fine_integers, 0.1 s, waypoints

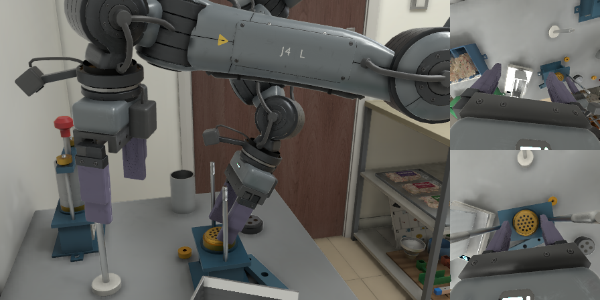R 459 -26 115, 47 1 -88, 1 -100 0, 61. L 618 120 268, 4 -9 -99, -40 -91 7, 94. Camera 588 614 496, -19 -92 -35, -98 21 -1
45866,-2616,11471,-30424,-136,-7576,6137,61796,12004,26799,29926,-6187,869,9400

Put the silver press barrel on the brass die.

42876,-3200,13772,-30443,-119,-7590,6137,61746,11999,26764,29929,-6187,866,9400
